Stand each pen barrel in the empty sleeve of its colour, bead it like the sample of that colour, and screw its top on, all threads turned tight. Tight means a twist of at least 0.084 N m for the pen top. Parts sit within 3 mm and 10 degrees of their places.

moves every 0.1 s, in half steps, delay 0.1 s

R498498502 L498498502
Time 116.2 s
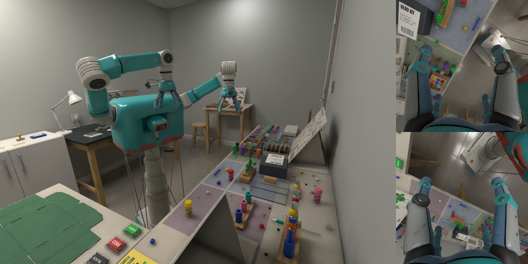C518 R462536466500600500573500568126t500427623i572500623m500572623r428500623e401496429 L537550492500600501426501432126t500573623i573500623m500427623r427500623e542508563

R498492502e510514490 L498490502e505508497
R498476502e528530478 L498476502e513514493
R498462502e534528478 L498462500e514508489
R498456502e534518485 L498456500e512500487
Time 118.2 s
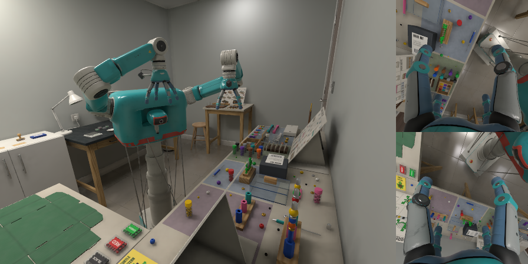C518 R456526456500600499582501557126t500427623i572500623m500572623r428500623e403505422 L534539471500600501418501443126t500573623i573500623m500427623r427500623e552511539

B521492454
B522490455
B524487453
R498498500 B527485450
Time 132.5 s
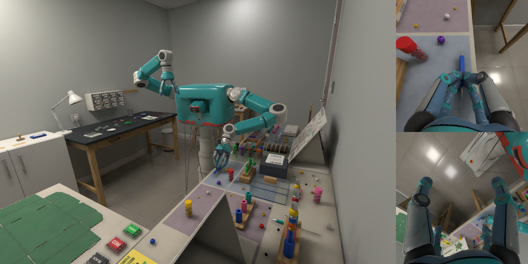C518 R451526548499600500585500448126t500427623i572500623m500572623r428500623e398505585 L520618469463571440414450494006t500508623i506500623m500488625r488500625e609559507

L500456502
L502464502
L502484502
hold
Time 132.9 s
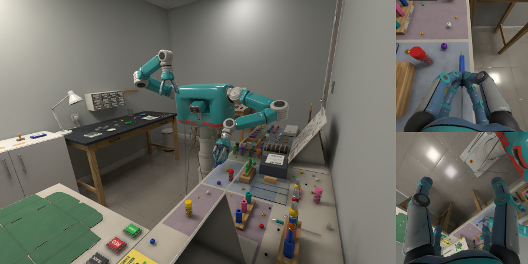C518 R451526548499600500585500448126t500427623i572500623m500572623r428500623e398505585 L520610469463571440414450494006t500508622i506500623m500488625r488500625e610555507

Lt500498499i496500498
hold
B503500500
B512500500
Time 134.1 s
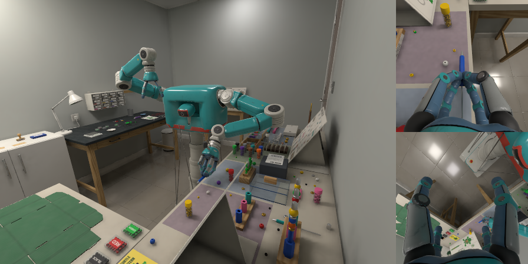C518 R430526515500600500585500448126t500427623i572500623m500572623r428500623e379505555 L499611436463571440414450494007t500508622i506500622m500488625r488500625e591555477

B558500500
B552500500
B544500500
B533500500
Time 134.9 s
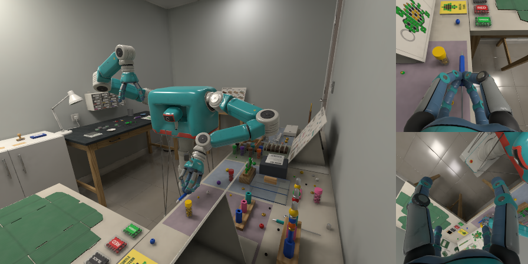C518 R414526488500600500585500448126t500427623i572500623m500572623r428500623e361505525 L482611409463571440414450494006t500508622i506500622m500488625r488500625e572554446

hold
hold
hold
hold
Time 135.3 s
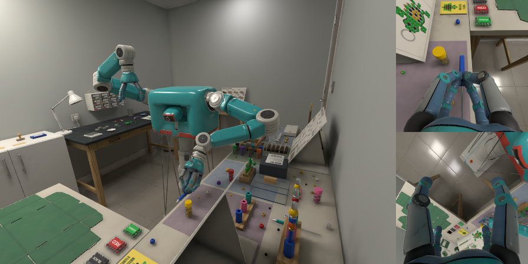C518 R414526488500600500585500448126t500427623i572500623m500572623r428500623e361505525 L483611409463571440414450494006t500508622i506500622m500488625r488500625e572555446

L509488512509484494500 B500500500
L519480523522468489500
L529472522530458487500t500499499
L540468516534452489500
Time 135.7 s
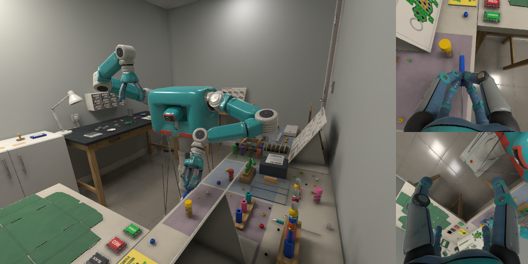C518 R414526488500600500585500448126t500427623i572500623m500572623r428500623e361505525 L486608412476579443414456475006t500508622i506500622m500488625r488500625e570554445

L546466503537450492500
L547466490538448494500
L547470480538448498500m500508496
L546472474539450502500
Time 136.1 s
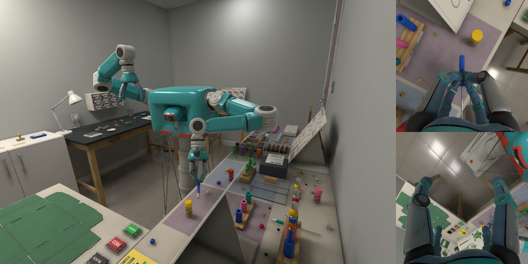C518 R414526488499600500585500448126t500427623i572500623m500572623r428500623e361505525 L496602412500593463430473434007t500508622i506500622m500488624r489500624e568549442

L545474470540450506500
L544476466539448510500
L541478463535448513500
L541478461534450517500
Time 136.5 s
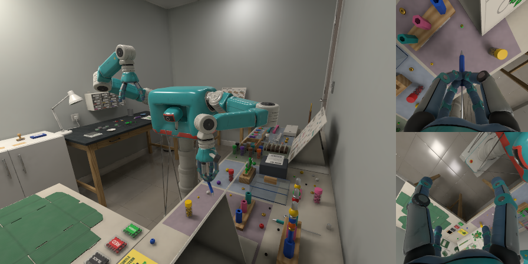C518 R414526488499600500585500448126t500427623i572500623m500572623r428500623e361505525 L506597406503600493463495407006t500508622i506500622m500488624r489500624e569545442

L543478460533450520500
L545480460529448522500
L543480460526448527500
L542480458525450530500
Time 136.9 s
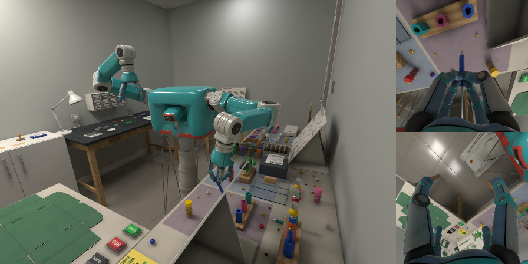C518 R414526488500600500585500448126t500427623i572500623m500572623r428500623e361505525 L515593397484598515501515401007t500508622i506500622m500488624r489500624e570544443

L543482460521450530500
L543484462519450533500
L543482462516450535500
L543482462512448536500
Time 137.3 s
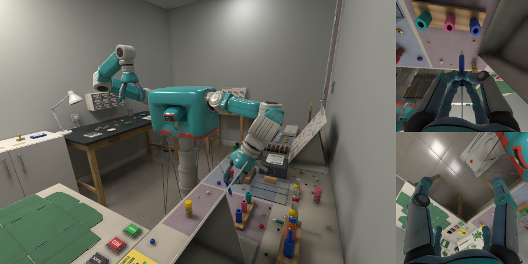C518 R414526488500600500585500448126t500427623i572500623m500572623r428500623e361505525 L523589388454587518531535412007t500508622i506500622m500488624r489500624e574544446

L542488465507450535500
L538496467505458532500
L529508473502474518500
L519520482499490506500
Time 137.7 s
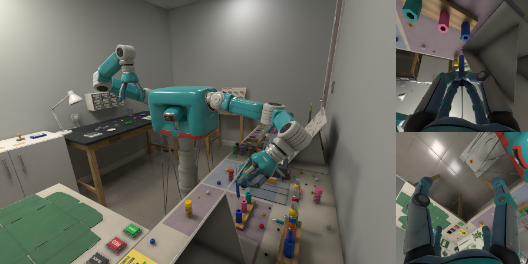C518 R414526488500600500585500448126t500427623i572500623m500572623r428500623e361505525 L532588380430572502549550428007t500508622i506500622m500488624r489500624e579547450

L509514492
hold
L500498502
hold
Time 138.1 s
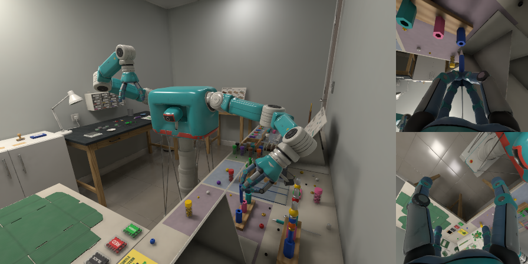C518 R414526488499600500585500448126t500427623i572500623m500572623r428500623e361505525 L533590378429571501550550429007t500508622i506500622m500488624r489500624e578549450

hold
hold
hold
hold
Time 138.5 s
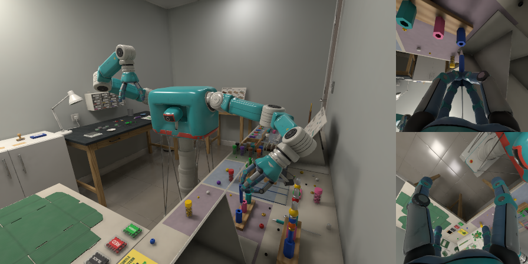C518 R414526488499600500585500448126t500427623i572500623m500572623r428500623e361505525 L533590378430571501550550429007t500508622i506500622m500488624r489500624e578549450

hold
hold
hold
hold
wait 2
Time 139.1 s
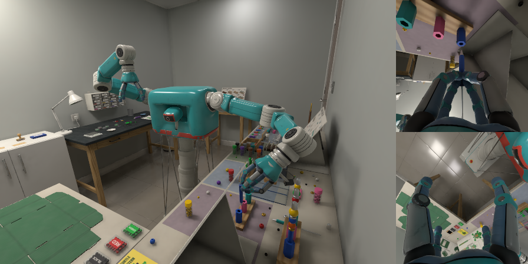C518 R414526488499600500585500448126t500427623i572500623m500572623r428500623e361505525 L533590378430571501550550429007t500508622i506500622m500488624r489500624e578549450

hold
hold
hold
hold
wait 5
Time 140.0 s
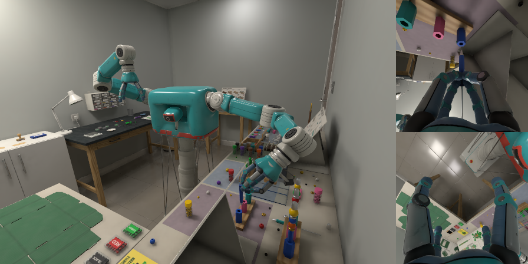C518 R414526488499600500585500448126t500427623i572500623m500572623r428500623e361505525 L533590378430571501550550429007t500508622i506500622m500488624r489500624e578549450

hold
hold
hold
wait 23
L502508502499500506500
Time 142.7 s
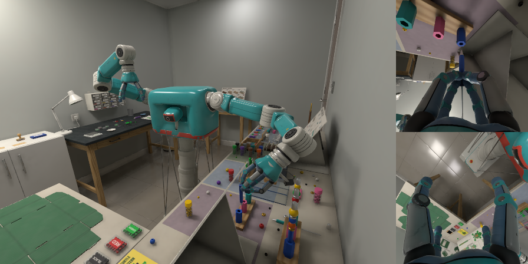C518 R414526488499600500585500448126t500427623i572500623m500572623r428500623e361505525 L533590378430571501550550429007t500508622i506500622m500488624r489500624e578549450

L502520502501502512500
L500524502501502512500
L500520502500500510500
L500518502
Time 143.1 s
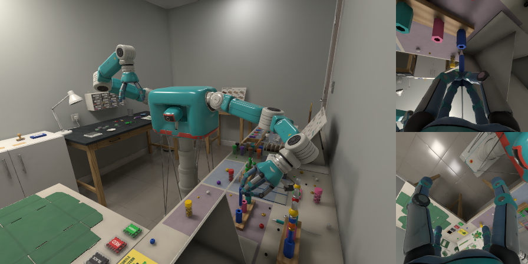C518 R414526488499600500585500448126t500427623i572500623m500572623r428500623e361505525 L533594378425566501546553429007t500508622i506500622m500488624r489500624e577552450

L500516502
L500516502
L500516502
L500516502
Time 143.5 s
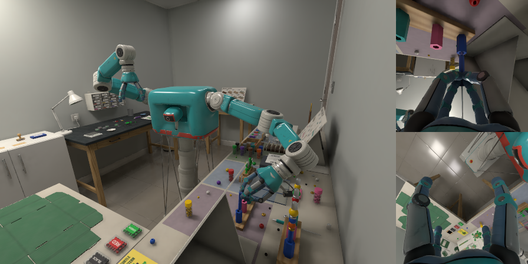C518 R414526488499600500585500448126t500427623i572500623m500572623r428500623e361505525 L533598378423564501544554429007t500508622i506500622m500488624r489500624e576555450

L500518502
L502520502
L502520502
L500518502
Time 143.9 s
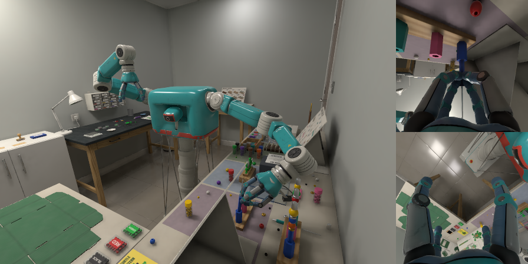C518 R414526488499600500585500448126t500427623i572500623m500572623r428500623e361505525 L533603379423564501544554429007t500508622i506500622m500488624r489500624e575557449

L502520502
L504514501
L504506501
hold
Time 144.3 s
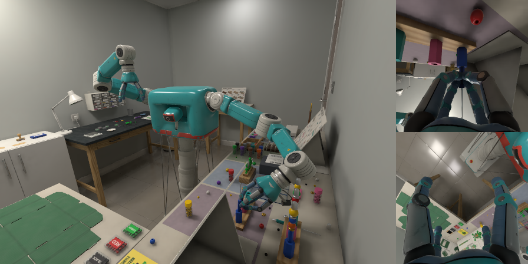C518 R414526488500600500585500448126t500427623i572500623m500572623r428500623e361505525 L533606379423564501544554429007t500508622i506500622m500488625r488500625e574559449

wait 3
Lt500502500i501500500m500505497r505500497
Lt500508501i509500501m500499498r498500498
Lt500513501i515500501m500493498r493500498
Lm500493499r493500499
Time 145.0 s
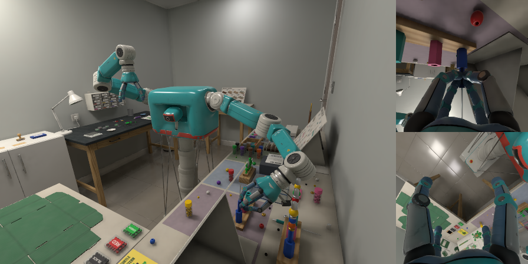C518 R414526488500600500585500448126t500427623i572500623m500572623r428500623e361505525 L533607379423564501544554429011t500511622i508500623m500487624r487500624e574559449

Lt500506500
Lt500501500
Li501500500
hold
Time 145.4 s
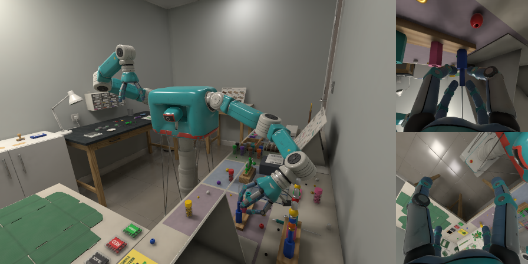C518 R414526488499600500585500448126t500427623i572500623m500572623r428500623e361505525 L533607379424564501545554429027t500521623i521500623m500480623r480500623e574559449

Lt500499500
Li499500500
L502496502t500503500i503500500m500496500r495500500
L518482500t500512501i512500500m500487500r487500500
L539464500t500520500i520500500m500480500r480500500
L543448501t500518500i519500500m500481500r481500500
L539440502
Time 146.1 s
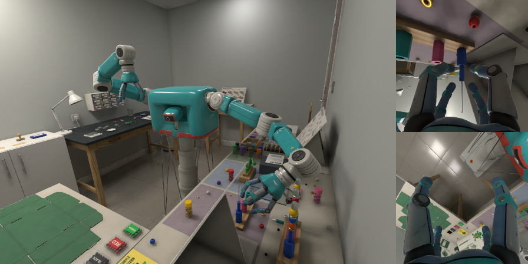C518 R414526488499600500585500448126t500427623i572500623m500572623r428500623e361505525 L537603378424564501545554429049t500532624i530500624m500470623r470500623e575557449

L546444505499494494500
L555456511499486488500
L563474515500478482500r499500500
L563492515504474479500
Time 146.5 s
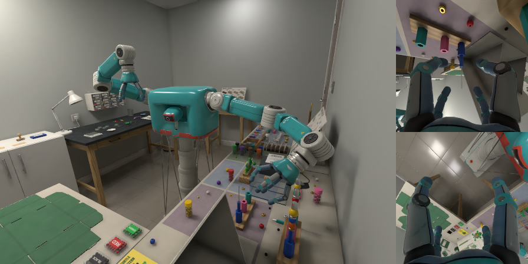C518 R414526488500600500585500448126t500427623i572500623m500572623r428500623e361505525 L548592379427568497551552431071t500543623i542500623m500458623r458500623e581549453

L563498515503472477500
L563500515505472476500
L565500515506472478500
L565500515508472478500
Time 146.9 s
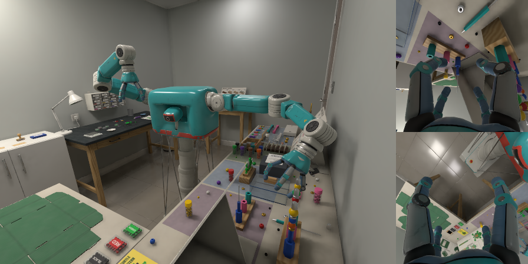C518 R414526488500600500585500448126t500427623i572500623m500572623r428500623e361505525 L562592382442580485572542445072t500543623i543500623m500458623r457500623e590538462

L563500515510474478500
L563502515510474478500
L563504517510472479500
L562504522512472479500
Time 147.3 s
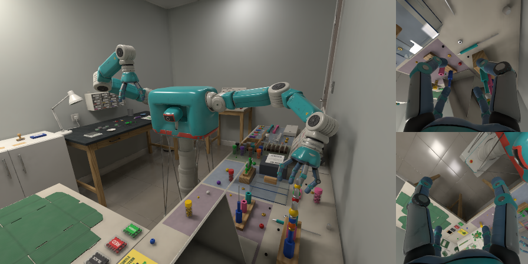C518 R414526488499600500585500448126t500427623i572500623m500572623r428500623e361505525 L577593385460590480588531465072t500543623i543500623m500458623r457500623e592526466

L560506524514472479500
L559510526514472481500
L554514533515472483500
L547518539517472482500
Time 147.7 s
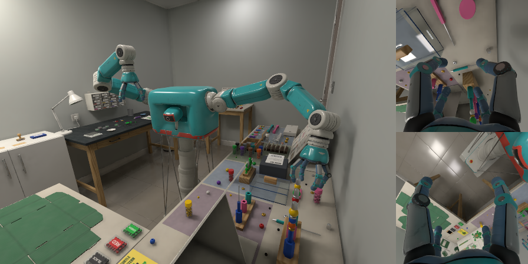C518 R414526488499600500585500448126t500427623i572500623m500572623r428500623e361505525 L590595391479596483597519488072t500543623i543500623m500458623r457500623e590518467

L534524546517472482500
L523530550517474484500
L515532550517476486500
L510538545516478488500
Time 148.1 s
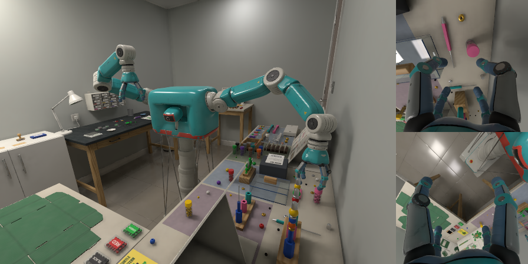C518 R414526488499600500585500448126t500427623i572500623m500572623r428500623e361505525 L599601401494600493599507511072t500543623i543500623m500458623r457500623e587512466

L507540533511486494500
L505538522
L502522512
hold
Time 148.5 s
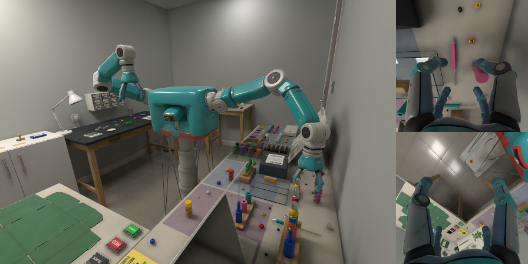C518 R414526488499600500585500448126t500427623i572500623m500572623r428500623e361505525 L600610408500600500598500522072t500543623i543500623m500458623r457500623e588515466

hold
hold
hold
hold
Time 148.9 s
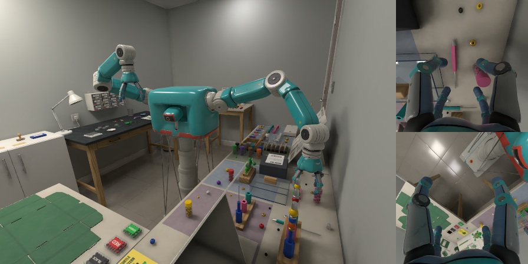C518 R414526488499600500585500448126t500427623i572500623m500572623r428500623e361505525 L600611409500600500598500521072t500543623i543500623m500458623r457500623e589515467

hold
L498522500
L496546499500502500500
L496550501
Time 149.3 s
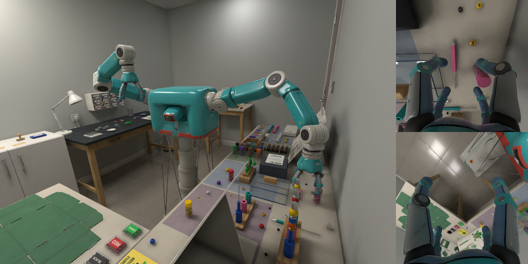C518 R414526488500600500585500448126t500427623i572500623m500572623r428500623e361505525 L600613409500600500598500521072t500543623i543500623m500458623r457500623e590518467

L496540501
L496528501
L498520500
hold
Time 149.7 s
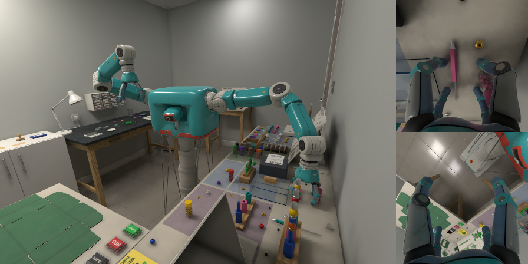C518 R414526488500600500585500448126t500427623i572500623m500572623r428500623e361505525 L599622408500600500598500520072t500543623i543500623m500458623r457500623e594529469

L502504502i499500500
hold
hold
L502502502498500500500
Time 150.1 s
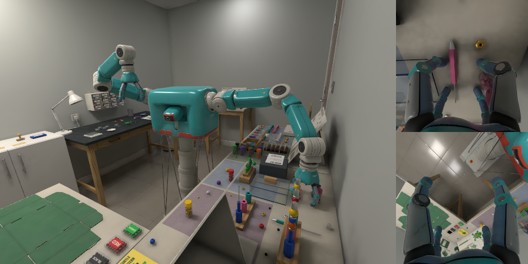C518 R414526488500600500585500448126t500427623i572500623m500572623r428500623e361505525 L599623408500600500598500520072t500543623i543500623m500457623r458500623e594531469

hold
hold
L502498502t500496500i495500501m500504500r504500500
L502496502t500488500i488500500m500512500r512500500
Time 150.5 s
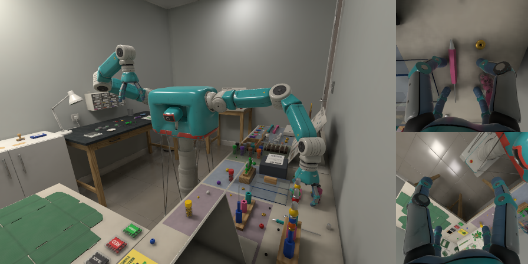C518 R414526488500600500585500448126t500427623i572500623m500572623r428500623e361505525 L599623408500600500598500520072t500543623i543500623m500457623r457500623e594530469

Lt500488500i488500500m500512500r512500500
Lt500488500i488500500m500512500r512500500
Lt500495500i489500500
Lt500495500i495500500m500505500r506500500
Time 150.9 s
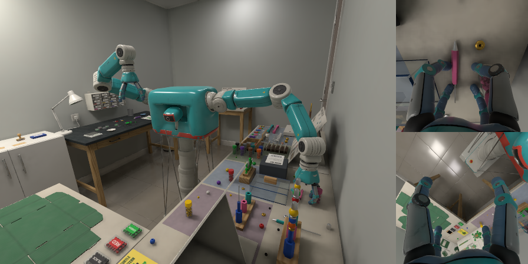C518 R414526488499600500585500448126t500427623i572500623m500572623r428500623e361505525 L599623408500600500598500520048t500530623i532500623m500469623r469500623e594530469

Lt500496500i495500500m500505500r505500500
Lt500497499i496500499m500505499r505500499
Lt500494498i491500497m500509497r509500497
Lt500498499i498500499m500503499r503500499
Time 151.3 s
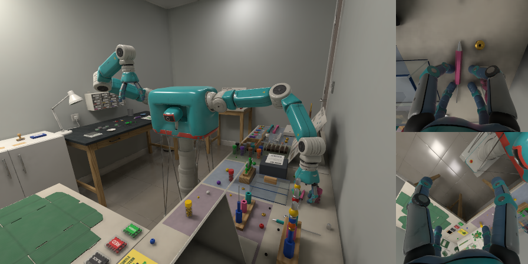C518 R414526488499600500585500448126t500427623i572500623m500572623r428500623e361505525 L599623408500600500598500520036t500525623i525500623m500475623r476500623e594530469

Lt500496499i495500498m500505498r505500498
Lt500502502i503500502m500497502r496500502
hold
Lt500503501
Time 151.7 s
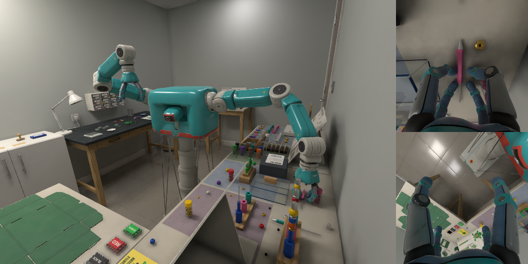C518 R414526488499600500585500448126t500427623i572500623m500572623r428500623e361505525 L599623408500600500598500520028t500521622i521500621m500480622r480500622e594530469

L500500502t500501500m500498500r498500500
L500502502
hold
hold
